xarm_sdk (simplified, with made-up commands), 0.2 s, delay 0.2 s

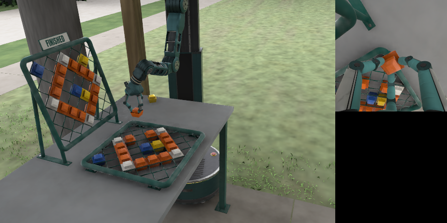R 455 -190 102, 0 0 -100, -26 96 0, 38, tips 0 -27 152, 24 14 153, -24 14 151. Base. Camera 1907 314 803, -88 -20 -43, -19 98 -7
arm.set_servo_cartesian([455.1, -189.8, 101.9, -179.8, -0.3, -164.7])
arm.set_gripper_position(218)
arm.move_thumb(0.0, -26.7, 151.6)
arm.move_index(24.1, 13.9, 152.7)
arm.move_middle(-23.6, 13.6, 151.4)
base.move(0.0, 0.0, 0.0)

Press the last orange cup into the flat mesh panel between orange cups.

arm.set_servo_cartesian([518.4, -164.0, 102.4, -179.9, 0.0, -147.7])
arm.set_gripper_position(132)
arm.move_thumb(0.0, -7.1, 143.2)
arm.move_index(-2.9, -2.1, 135.7)
arm.move_middle(1.4, 0.6, 138.4)
